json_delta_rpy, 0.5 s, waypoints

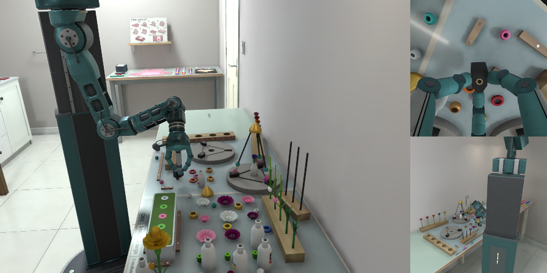R 272 287 61, 0 1 -100, -94 34 1, 22, tips 0 -18 152, 18 10 153, -17 10 153. Base. Camera 1307 -66 620, -85 38 -36, 42 91 -3

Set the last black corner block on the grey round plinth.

{"arm": {"position": {"x": 5.7, "y": 63.5, "z": 19.3}, "rotation": {"roll": 16.8, "pitch": 7.9, "yaw": -26.0}, "grip": 0.05, "thumb": {"thumb_x": 0.0, "thumb_y": 10.8, "thumb_z": -4.8}, "index": {"index_x": -13.4, "index_y": -7.9, "index_z": -6.7}, "middle": {"middle_x": 2.5, "middle_y": -1.7, "middle_z": -1.1}}}
